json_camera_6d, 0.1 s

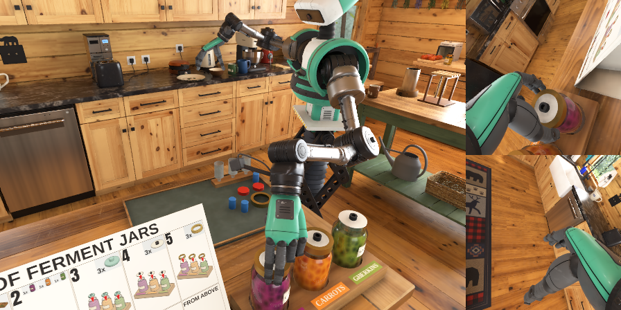R -102 -407 1393, -1 89 46, -100 -3 4, 96, tips 15 -12 123, 21 106 124, 4 106 125, -13 107 122, -28 104 102. L 81 213 608, -2 89 46, 12 -45 88, 77, tips 15 -1 124, 23 -93 125, 7 -93 125, -10 -40 65, -21 -39 59. Base. Camera 1547, 1 -89 -46
{"right": {"position": [-0.102, -0.407, 1.393], "rotation": [-0.047, 0.460, -0.887, -0.999, -0.026, 0.039], "gripper": 0.096, "thumb": [0.015, -0.012, 0.123], "index": [0.021, 0.106, 0.124], "middle": [0.004, 0.106, 0.125], "ring": [-0.013, 0.107, 0.122], "little": [-0.028, 0.104, 0.102]}, "left": {"position": [0.081, 0.213, 0.608], "rotation": [-0.993, -0.067, 0.098, 0.117, -0.451, 0.885], "gripper": 0.077, "thumb": [0.015, -0.001, 0.124], "index": [0.023, -0.093, 0.125], "middle": [0.007, -0.093, 0.125], "ring": [-0.010, -0.040, 0.065], "little": [-0.021, -0.039, 0.059]}, "base": [0.000, 0.000, 0.000]}

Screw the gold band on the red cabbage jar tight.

{"right": {"position": [-0.102, -0.407, 1.392], "rotation": [-0.047, 0.459, -0.887, -0.999, -0.026, 0.039], "gripper": 0.096, "thumb": [0.015, -0.012, 0.123], "index": [0.021, 0.106, 0.124], "middle": [0.004, 0.106, 0.125], "ring": [-0.013, 0.107, 0.122], "little": [-0.028, 0.104, 0.102]}, "left": {"position": [0.081, 0.214, 0.608], "rotation": [-0.996, -0.047, 0.076, 0.089, -0.452, 0.887], "gripper": 0.077, "thumb": [0.014, 0.000, 0.125], "index": [0.023, -0.093, 0.126], "middle": [0.007, -0.092, 0.125], "ring": [-0.010, -0.040, 0.066], "little": [-0.021, -0.039, 0.059]}, "base": [0.000, 0.000, 0.000]}
